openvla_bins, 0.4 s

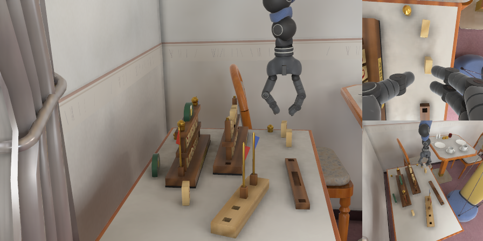R 345 -41 1473, 7 95 29, 98 -1 -22, 27, tips 0 -26 176, 15 24 178, -15 24 178. Base. Camera 541, -5 -95 -29

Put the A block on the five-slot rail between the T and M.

140 158 134 129 130 128 46 128 128 128 128 128 128 128 128 128 128 128 128
